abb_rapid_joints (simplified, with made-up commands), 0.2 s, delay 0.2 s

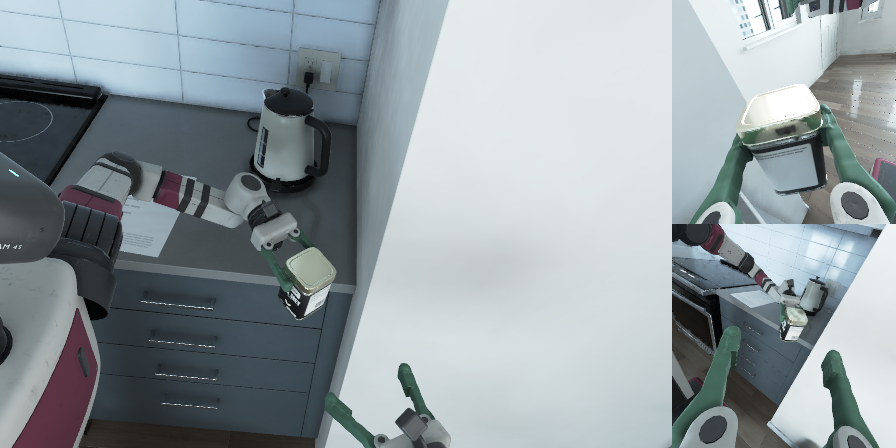R joints 67 2 32 -90 104 -87, 479 83 1157, -47 86 -21, 88 48 0, 100. L joints -25 68 92 -21 51 -108, 379 374 1044, 65 -72 -23, -74 -67 0, 73. Torso joints 805. Camera 357 -281 1807, 7 72 -69, 99 3 13
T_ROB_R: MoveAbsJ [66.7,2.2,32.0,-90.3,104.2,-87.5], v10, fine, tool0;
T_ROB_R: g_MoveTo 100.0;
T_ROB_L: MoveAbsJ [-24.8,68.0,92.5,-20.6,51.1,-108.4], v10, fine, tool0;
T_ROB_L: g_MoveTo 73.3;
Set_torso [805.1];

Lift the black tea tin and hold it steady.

T_ROB_R: MoveAbsJ [66.7,2.2,32.1,-90.3,104.2,-87.5], v10, fine, tool0;
T_ROB_L: MoveAbsJ [-28.8,69.0,77.8,-6.2,60.8,-119.9], v300, fine, tool0;
T_ROB_L: g_MoveTo 65.0;
